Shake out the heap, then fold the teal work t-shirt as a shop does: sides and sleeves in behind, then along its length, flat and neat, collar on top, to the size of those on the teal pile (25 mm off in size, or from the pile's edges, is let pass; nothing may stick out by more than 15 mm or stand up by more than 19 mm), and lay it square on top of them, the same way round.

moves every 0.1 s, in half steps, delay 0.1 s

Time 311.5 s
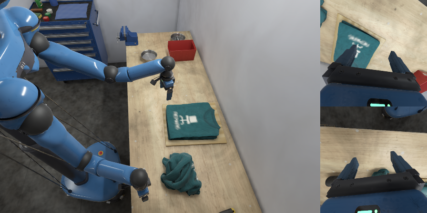C554 R479759296500600500464500593094e407724322 L510716425500600500464500593094e433680426

hold
R502496499499498498500 L496498506501504497500
R504490500498494496500 L493494517504508494500
R506484499497488495500 L486490531505514488500
R509480500496484493500 L482484545508522485500
R511476499496482491500 L480484550509524482500
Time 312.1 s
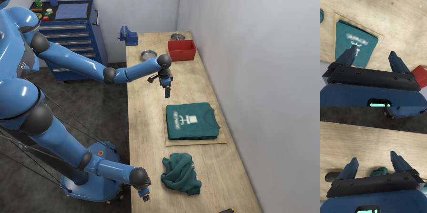C554 R480756295503600499458503591094e407724322 L508714430507600503472499596094e430684427

R513474498497480490500 L478484551509524482500
R513474498497480490500 L476484552509526482500
R513474498496480491500 L474482551509526482500
R513474500496480491500 L472482552509524482500
R515474499496482491500 L472482552509524482500
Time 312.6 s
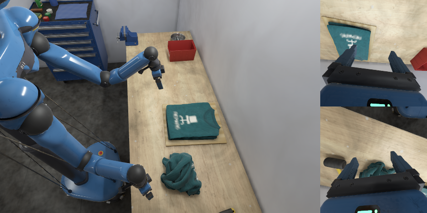C554 R484749295513599496442510581094e408724322 L501709444526596507495493600094e421696433

R514474497496482491500 L472482552509524482500
R513474498496480491500 L471482554510524484500
R513474498497480490500 L469482555512526483500
R513474500497482490500 L468482553511526481500
R513474500496480491500 L466484554511524486500
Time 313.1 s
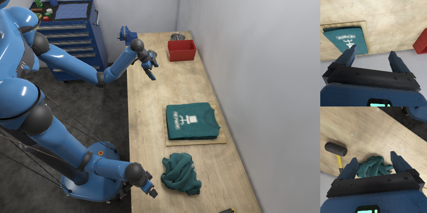C554 R488742295522597496430519569094e409724321 L493704459544590508518483597094e411704440

R513472498492480493500 L464484558515524490500
R513472498490480494500 L463482560520524495500
R513474500490480494500 L463484560521522497500
R514472497490480494500 L460484560521522498500
R514472497490480494500 L456484561522522500500
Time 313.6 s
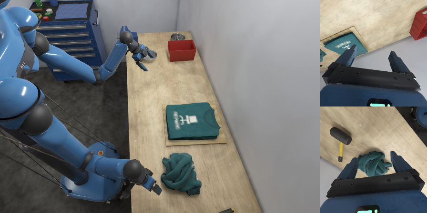C554 R492735295530595494419529552094e411723321 L483700475552584511537466586094e403709447

R513472498490480494500 L456482561524522499500
R513472498490480494500 L455482562523522498500
R513472498490480494500 L453484563521524498500
R514472497490480494500 L454484565521524498500
R515472499490480494500 L454484565521522498500
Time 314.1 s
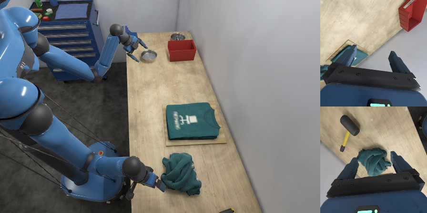C554 R495727294537593491413538532094e414722320 L470695492557581517554448566094e396710454

R515472499490480494500 L451482564523522498500
R514470497490480494500 L449482565523522498500
R513470498490480494500 L447484566521522498500
R513470498490480494500 L448484567521524498500
R515470499490480494500 L447482568523524498500
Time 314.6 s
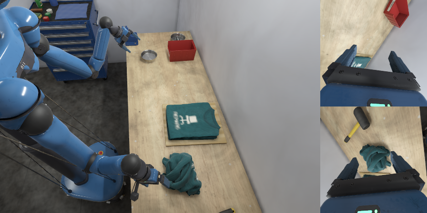C554 R499719294544589491411545511094e418721318 L456691510562575520565436541094e388711463

R515470499490480494500 L445482569523522498500
R513472500489480492500 L445482569524522499500
R513472498489480492500 L444482567524522499500
R514470497490480494500 L442484568521522498500
R513472498491482495500 L447486561519520498500
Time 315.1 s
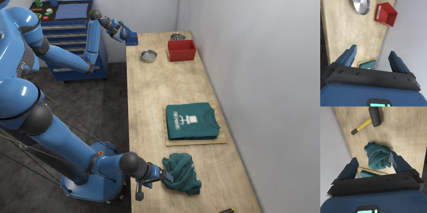C554 R503711293552585491414551489094e421720317 L441686529568570522569429510094e379709473

R509480500494486496500 L461488548515516499500
R506488499496492497500 L477492527509508500500
L491498509
hold
L502498499500500500500
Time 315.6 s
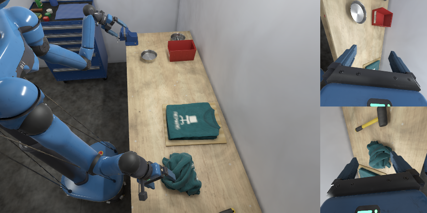C554 R505707293554584492417552480094e424719316 L433684538571567521569428497094e374707479

R500500500 L500498500
R500502504503504501500
R499508512505510502500
R499514521510518502500
R501520529513528505497
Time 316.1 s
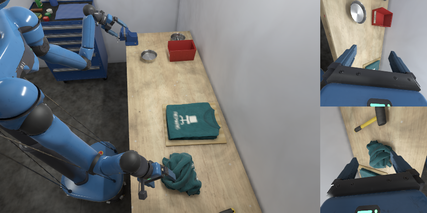C554 R505709295553584492416552486094e424719316 L433684538571567521569428496094e374707479

R501524530514532506500
R501526530516532506496
R501528530516530506500
R501528530516530506497
R501528530516532506500
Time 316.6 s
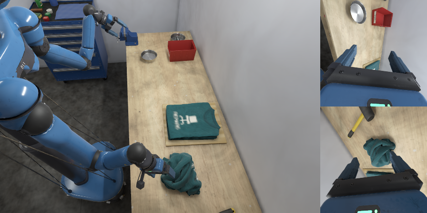C554 R506716303546588490414547518089e423720320 L434684538571567521569428497094e374707479

R501528530516532506500
R501528530516530506500
R501530529516530506500
R501530529516532506500
R502530528517532507497
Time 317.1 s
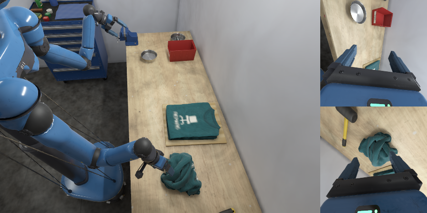C554 R506724312538592491422537551089e422720324 L434684538571567521569428497094e374707479

R503530530516530506500
R502530528516532506496
R502532528516532506500
R502532528518530505500
R502532526516532506500
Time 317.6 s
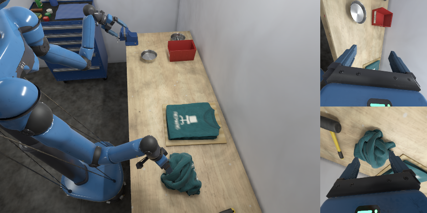C554 R507733320530595495440523577085e422720326 L434684538571567521569428497094e374707479

R501532524511532508497
R502534523508532507500
R503534525506534508500
R502534523506534508500
R504534522506534508497
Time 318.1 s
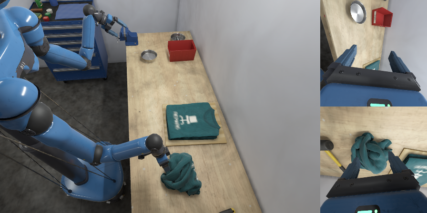C554 R508742327522597495467512593082e423720327 L433684538571567521569428497094e374707479

R502536523506534508500
R502538521507534510500
R502538521507534510500
R503538521506534508497
R504540522506534508500
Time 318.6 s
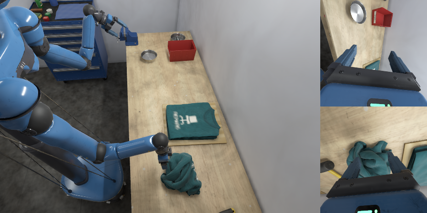C554 R509753333512599495498505600076e426719329 L434684538571567521569428497094e374707479

R504540522506534508500
R503540521506534508500
R502540519506534508500
R502534517506528508500
R503526514504522505497
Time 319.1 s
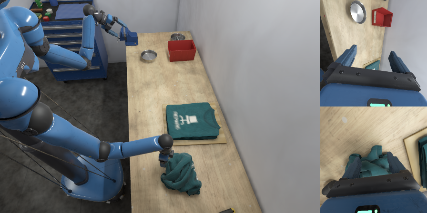C554 R510764339502600499530501595076e429718331 L434684538571567521569428497094e374707479

R502516508504514503500
hold
R500500500500500500500
hold
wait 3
R500504500
